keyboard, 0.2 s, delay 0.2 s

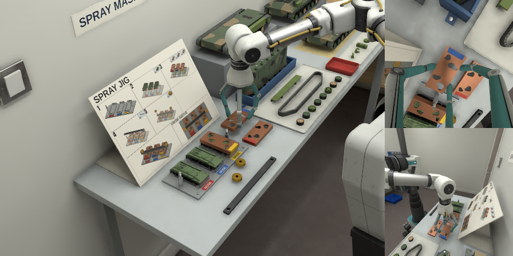R 109 907 1211, 0 100 0, 80 0 -60, 59, tips 0 -41 199, 28 18 199, -28 18 199. Base. Camera 1745, -3 61 79, 100 5 0

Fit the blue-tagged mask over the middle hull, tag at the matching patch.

> a20 r13 s29 e14 x15
